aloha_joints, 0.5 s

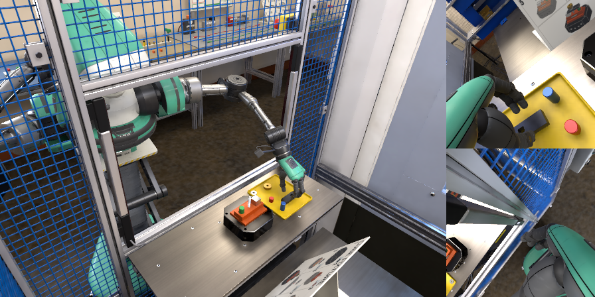R joints 107 58 -32 139 -58 108 -7, 281 -106 378, 19 79 -58, 35 -60 -72, 96, tips 15 -12 123, 21 106 124, 4 106 125, -13 107 122, -28 104 102. L joints 41 84 -41 101 65 -45 28, 542 449 44, 4 1 -100, -100 -8 -4, 34, tips 15 -23 125, 23 -71 125, 6 -72 126, -10 -40 66, -22 -39 59. Torso joints 191. Base. Camera 1100 -258 821, -67 48 -56, 57 82 2
[0.724, 1.468, -0.707, 1.765, 1.139, -0.789, 0.491, 0.35, 0.015, -0.023, 0.125, 0.023, -0.071, 0.125, 0.006, -0.072, 0.126, -0.010, -0.040, 0.066, -0.022, -0.039, 0.059, 1.868, 1.010, -0.563, 2.427, -1.014, 1.893, -0.127, 1.00, 0.015, -0.012, 0.123, 0.021, 0.106, 0.124, 0.004, 0.106, 0.125, -0.013, 0.107, 0.122, -0.028, 0.104, 0.102, 0.191, 0.000, 0.000, 0.000]

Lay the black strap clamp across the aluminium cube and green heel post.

[0.737, 1.432, -0.702, 1.685, 1.195, -0.836, 0.423, 0.35, 0.015, -0.023, 0.125, 0.023, -0.071, 0.125, 0.006, -0.072, 0.126, -0.010, -0.040, 0.065, -0.021, -0.039, 0.059, 1.868, 1.009, -0.563, 2.427, -1.014, 1.893, -0.127, 1.00, 0.015, -0.012, 0.123, 0.021, 0.106, 0.124, 0.004, 0.106, 0.125, -0.013, 0.107, 0.122, -0.028, 0.104, 0.102, 0.191, 0.000, 0.000, 0.000]
